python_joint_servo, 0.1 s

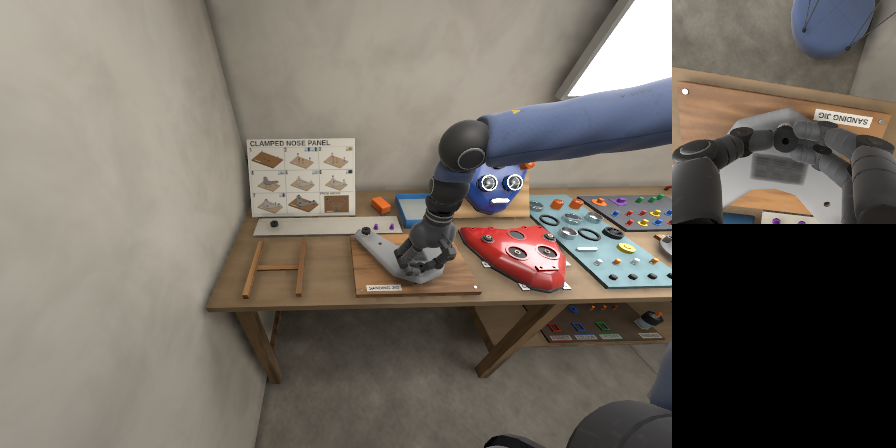R joints 127 57 -128 136 -72 9 77, 531 -327 74, 0 0 -100, 5 100 0, 18, tips 0 -22 158, 15 19 159, -15 18 160. Torso joints 622. Base. Camera 139 -22 599, 76 -13 -64, -17 -99 0
arm.servo_j([2.216, 1.000, -2.237, 2.379, -1.263, 0.154, 1.341])
arm.gripper.move(0.018)
arm.move_thumb(0.000, -0.022, 0.158)
arm.move_index(0.015, 0.019, 0.159)
arm.move_middle(-0.015, 0.018, 0.160)
torso.move(0.622)
base.move(0.000, 0.000, 0.000)

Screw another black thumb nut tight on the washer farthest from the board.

arm.servo_j([2.214, 1.002, -2.238, 2.381, -1.262, 0.152, 1.760])
arm.gripper.move(0.003)
arm.move_thumb(0.000, -0.016, 0.155)
arm.move_index(0.015, 0.014, 0.157)
arm.move_middle(-0.015, 0.012, 0.157)
